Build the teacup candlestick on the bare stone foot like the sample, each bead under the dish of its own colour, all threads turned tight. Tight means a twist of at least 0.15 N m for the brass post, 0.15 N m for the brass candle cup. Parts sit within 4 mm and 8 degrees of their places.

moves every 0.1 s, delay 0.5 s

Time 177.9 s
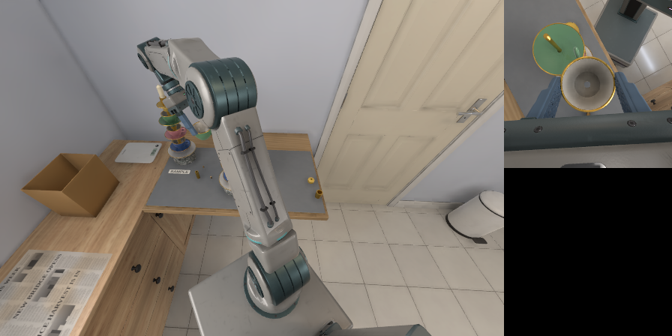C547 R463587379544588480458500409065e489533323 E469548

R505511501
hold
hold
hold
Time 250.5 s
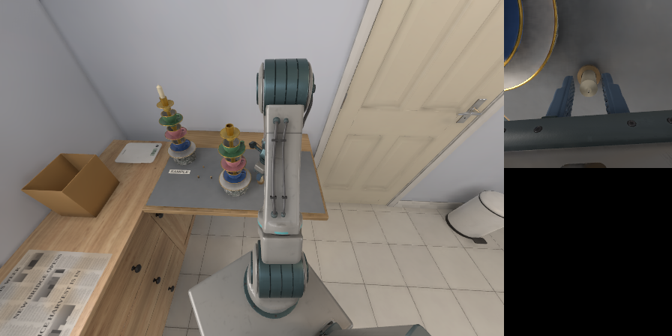C547 R512667390484598513559499581032e517537335 E469548

R500500500500500500500
hold
hold
hold
R500488500e501494492
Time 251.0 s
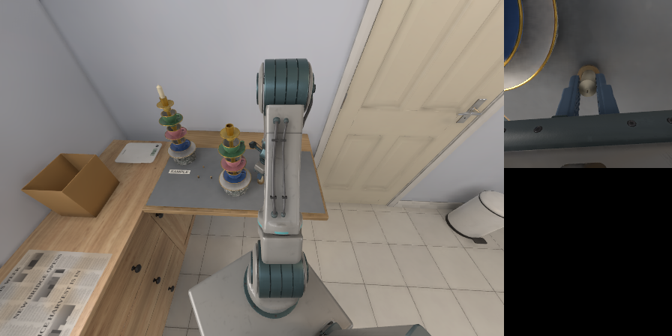C547 R512667390484598512559500581019e517537335 E469548

R500475500
R500462500500497500500
R499456500500494500500
R499449501500492500500
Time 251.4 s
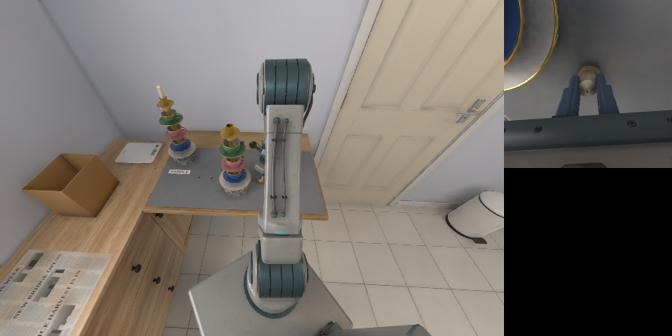C547 R512667390484598512559500581019e517537335 E469548

R499444500500491501500
R498442500500491501500
R497442499500490500500
R493443498499486500500
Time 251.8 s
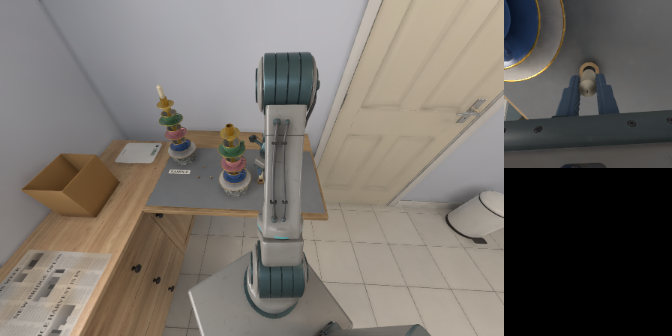C547 R512656390483598512557500582019e516533329 E469548

R489443497499481500500
R486444497500476500500
R483445496500472500500
R481445495500470501500
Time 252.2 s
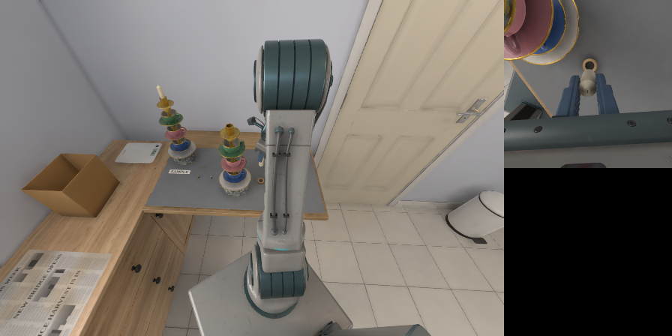C547 R512634390482598510547500588019e515525316 E469548

R480446495500470501500
R479447495500470501500
R477448494500470500500
R472450493499470500500
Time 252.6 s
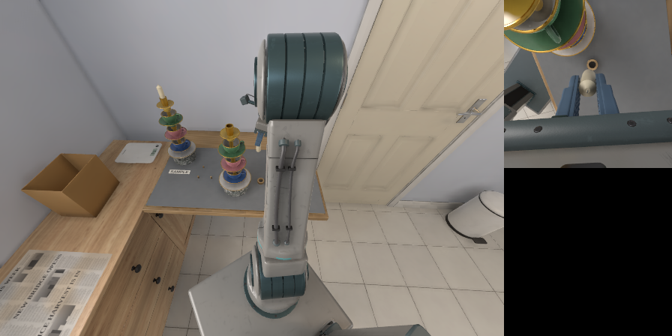C547 R507611389480598505521499598019e515522306 E469548

R469453492499471500500
R467458492500472500500
R469466492500475501500
R478484494500483501500
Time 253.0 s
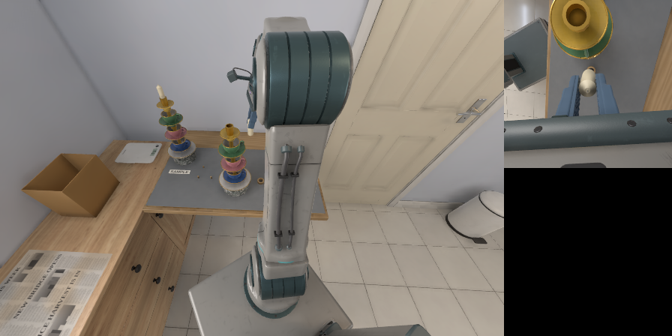C547 R498587386480598495474499597019e514520302 E469548

R488502497500491500500
R496508500500497500500
R499504500
hold
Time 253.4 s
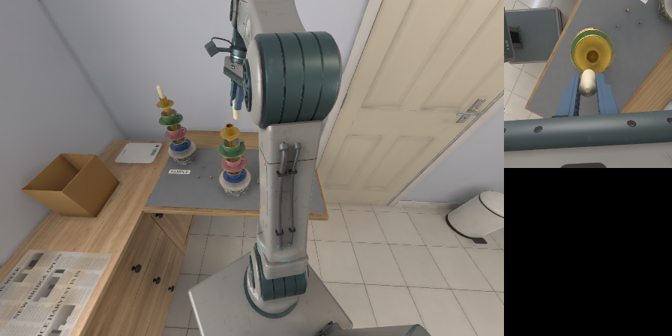C547 R486570383484598488440500580019e511521305 E469548

hold
hold
R500510500
R500519500
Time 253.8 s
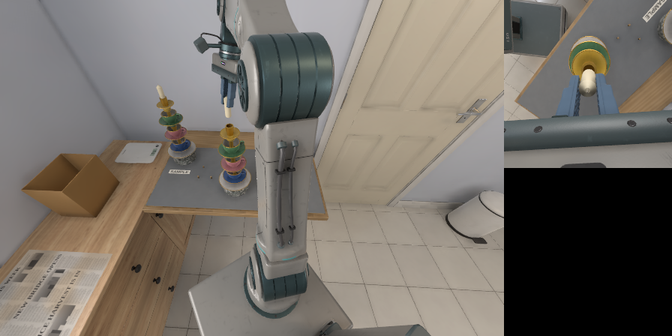C547 R483570382485598486434500575019e510521305 E469548

R500522500
R500517500
R500510500
hold
hold
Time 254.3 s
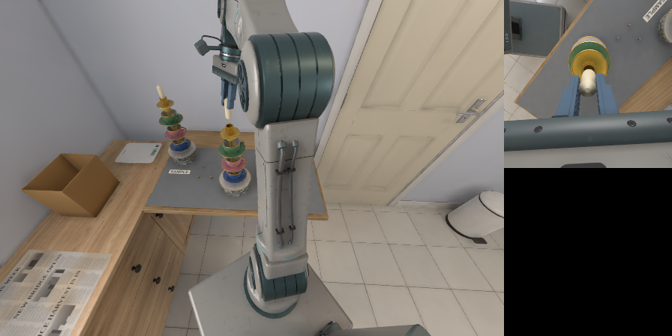C547 R483574382484598486434500575019e511521305 E469548

hold
R501501499
R501503499
R501505499
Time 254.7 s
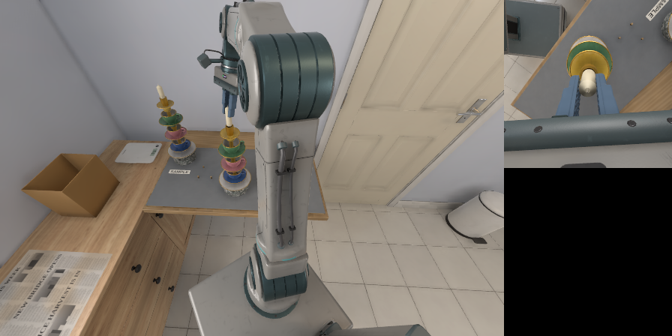C547 R483579382484598487434500575019e511521305 E469548

R500505500
R500506500
R500506500
R500506500
R500506500
R500506500
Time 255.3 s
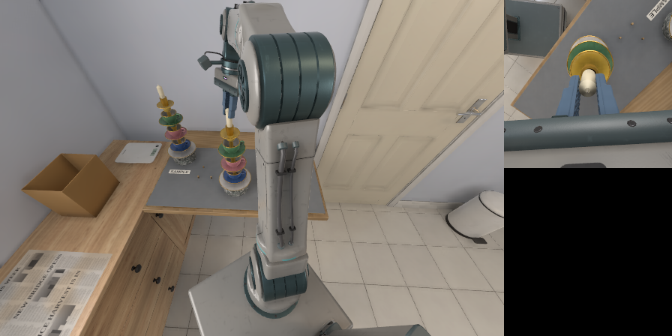C547 R483580382484598487434500575019e511521305 E469548

R501506500
R501505499
R500500500
R500500500
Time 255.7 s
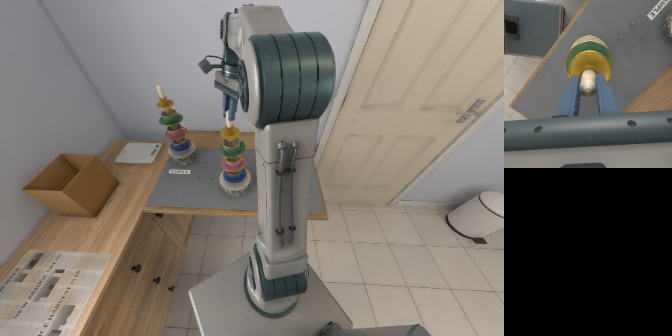C547 R483582382484598487434500575019e511521305 E469548

hold
hold
hold
hold
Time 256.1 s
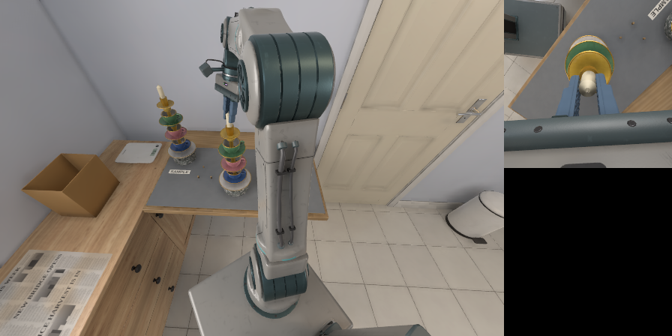C547 R483584382484598487434499575019e511521305 E469548

R500500500500500500513
hold
hold
hold
hold
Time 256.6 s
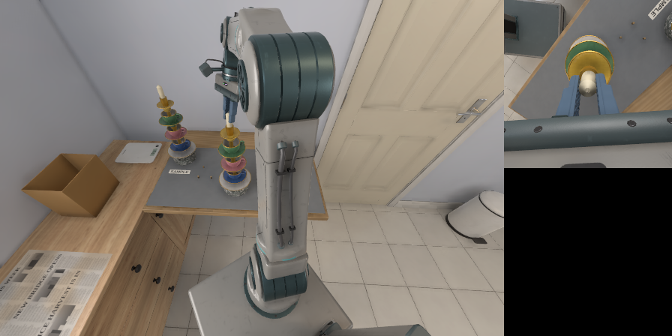C547 R483584382484598487434500575019e511521305 E469548

hold
R500488500
R501475500499500500503
R505464500
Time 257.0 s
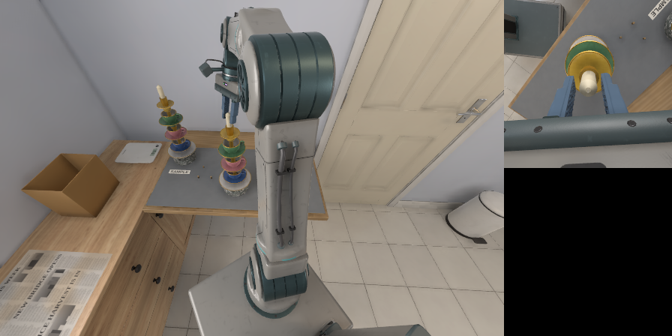C547 R483584382484598487434500575032e511521305 E469548

R512463501500500500516
R526471503
R539482505500500500513
R546490506
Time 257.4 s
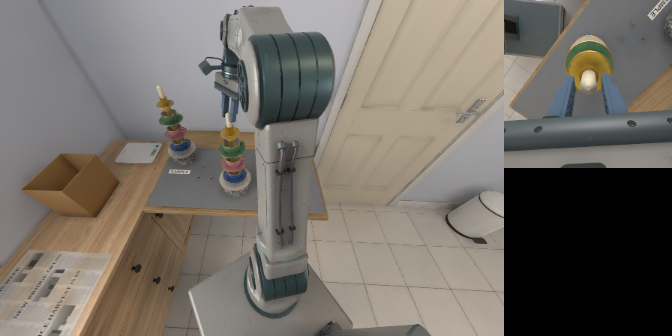C547 R483581382484598487434500575032e511521305 E469548

R545493506500499500507
R536495504
R526496503
R514498502
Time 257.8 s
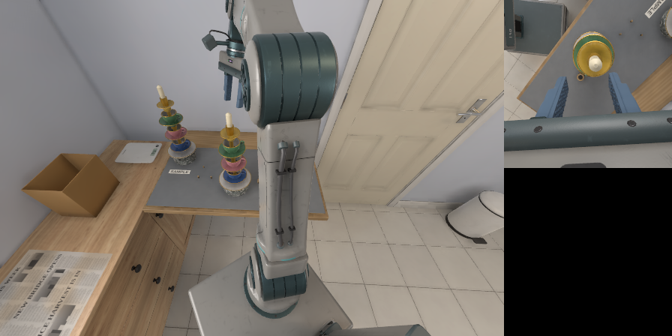C547 R492568383484598486434500575063e512521305 E469548

hold
hold
hold
R500500500
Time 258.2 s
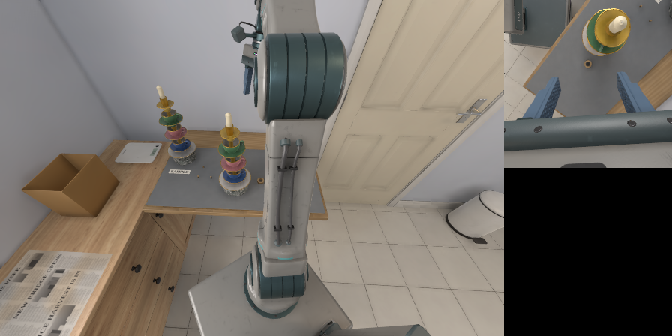C547 R506565384484598486433500574070e515522306 E469548

hold
hold
hold
hold
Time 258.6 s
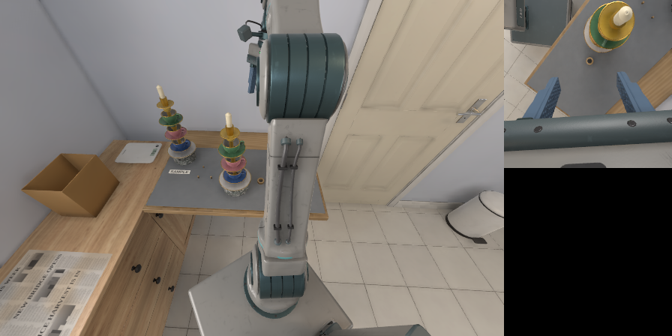C547 R508565385484598486433500574070e515522307 E469548

hold
hold
hold
hold
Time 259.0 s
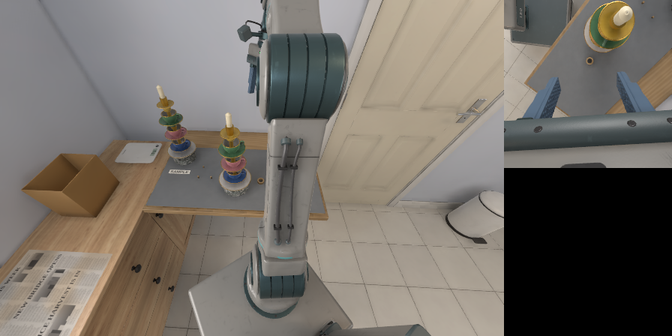C547 R508565385485598486433500574070e515522307 E469548

hold
hold
hold
hold
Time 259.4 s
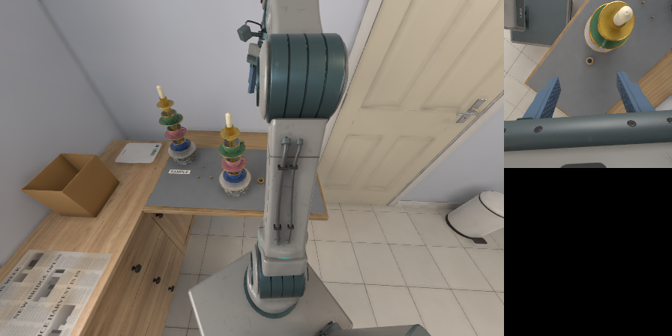C547 R508565385485598486433500574070e515522307 E469548

done
